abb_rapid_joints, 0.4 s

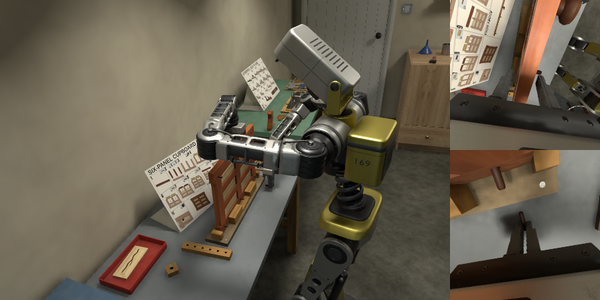R joints 76 37 -119 96 -108 55 -123, 394 -178 13, 0 0 -100, 18 -98 0, 7. L joints 95 21 -87 91 95 -94 -7, 449 42 303, 0 -1 -100, -98 -21 0, 44. Torso joints 468. Base. Camera -253 991 947, 54 -69 -48, -81 -57 -9
T_ROB_R: MoveAbsJ [75.9,36.8,-118.8,96.0,-108.2,55.1,-122.6], vmax, fine, tool0;
T_ROB_R: g_MoveTo 6.9;
T_ROB_L: MoveAbsJ [95.1,20.5,-87.4,91.0,94.8,-93.9,-7.3], vmax, fine, tool0;
T_ROB_L: g_MoveTo 43.6;
Set_torso [467.9];
Set_base [0.0,0.0,0.0];

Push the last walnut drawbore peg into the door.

T_ROB_R: MoveAbsJ [77.0,37.5,-118.5,97.5,-107.7,56.2,-122.4], vmax, fine, tool0;
T_ROB_R: g_MoveTo 0.0;
T_ROB_L: g_MoveTo 29.6;
Set_base [-0.1,0.0,0.0];
